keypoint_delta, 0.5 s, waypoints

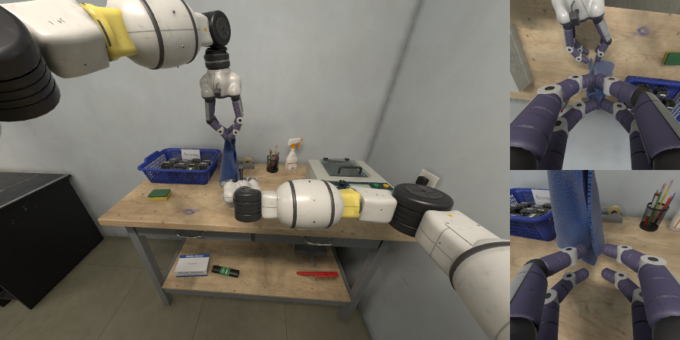R -80 475 708, -17 41 90, 98 0 19, 28, tips 29 -27 234, 29 27 234, -29 27 234, -29 -27 234. L -112 200 721, 5 98 17, -100 6 -1, 0, tips 30 10 235, 29 -9 236, -29 -4 233, -29 23 233. Camera 558, 0 47 88, 100 0 0

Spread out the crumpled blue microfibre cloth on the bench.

R500500500516500503484500497t500509500i500491500m500491500r500509500 L500500500495500499504500499t500474487i500537479m500529484r500469487
